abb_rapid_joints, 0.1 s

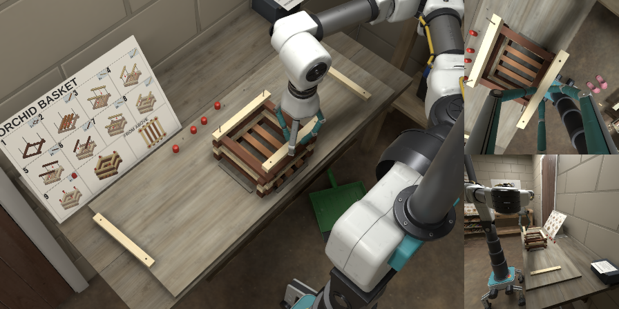R joints 81 56 -82 131 -93 94 74, 323 -157 183, -1 0 -100, -100 0 1, 26, tips 0 -18 199, 18 10 200, -17 10 200. Torso joints 460. Base. Camera -75 430 1264, 38 -36 -85, -70 -71 -1
MoveAbsJ [81.1,55.9,-82.3,130.7,-93.3,93.9,74.5], vmax, fine, tool0;
g_MoveTo 25.7;
Set_thumb [0.0,-17.5,198.8];
Set_index [17.6,9.9,199.7];
Set_middle [-17.3,10.2,200.1];
Set_torso [459.8];
Set_base [0.0,0.0,0.0];

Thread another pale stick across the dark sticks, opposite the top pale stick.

MoveAbsJ [80.6,55.9,-82.3,128.7,-92.7,93.5,73.0], vmax, fine, tool0;
g_MoveTo 11.2;
Set_thumb [0.0,-3.0,194.3];
Set_index [11.7,-2.1,196.4];
Set_middle [-12.8,-1.0,197.5];
